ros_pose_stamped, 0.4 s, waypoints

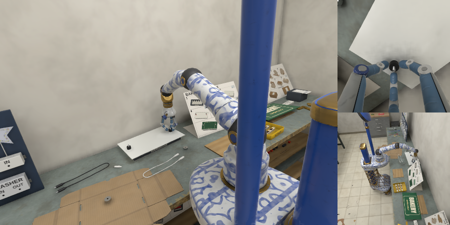R 678 -73 62, 1 0 -100, 97 24 1, 27, tips 0 -21 146, 20 11 146, -17 10 146. Base. Camera -273 454 594, 82 -45 -36, -52 -85 -10
pose: {position: {x: 0.6785, y: -0.0732, z: 0.0615}, orientation: {x: 0.617, y: 0.787, z: 0.003, w: 0.004}}
gripper: {position: 0.0267}
thumb: {thumb_x: 0.0000, thumb_y: -0.0214, thumb_z: 0.1462}
index: {index_x: 0.0196, index_y: 0.0113, index_z: 0.1464}
middle: {middle_x: -0.0173, middle_y: 0.0101, middle_z: 0.1463}
base: {forward: 0.0000, left: 0.0000, turn_left: 0.000}

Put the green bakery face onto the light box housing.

pose: {position: {x: 0.6546, y: -0.0890, z: 0.1228}, orientation: {x: 0.782, y: 0.620, z: 0.059, w: 0.004}}
gripper: {position: 0.0381}
thumb: {thumb_x: 0.0000, thumb_y: -0.0265, thumb_z: 0.1462}
index: {index_x: 0.0228, index_y: 0.0133, index_z: 0.1464}
middle: {middle_x: -0.0238, middle_y: 0.0135, middle_z: 0.1463}
